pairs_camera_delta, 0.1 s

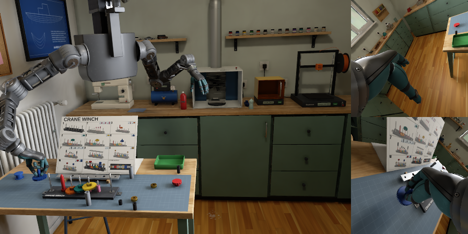R -640 261 1320, 4 96 27, 89 -16 43, 6, tips 15 37 124, 24 57 125, 6 59 125, -10 41 58. L 140 -163 1806, 4 96 28, -63 -19 76, 96, tips 15 12 123, 21 -106 124, 4 -106 125, -13 -107 122. Base. Camera 660, -5 -96 -28

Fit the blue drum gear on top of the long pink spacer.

R: position x=+36 y=-33 z=-21 rotation rx=+0.1 ry=-2.3 rz=-0.8 grip=-6 thumb thumb_x=+1 thumb_y=+9 thumb_z=-3 index index_x=-1 index_y=-5 index_z=-1 middle middle_x=+0 middle_y=-4 middle_z=-2 ring ring_x=+0 ring_y=+0 ring_z=-1 | L: position x=+0 y=+0 z=+0 | base forward=+0 left=+0 turn_left=+0.0
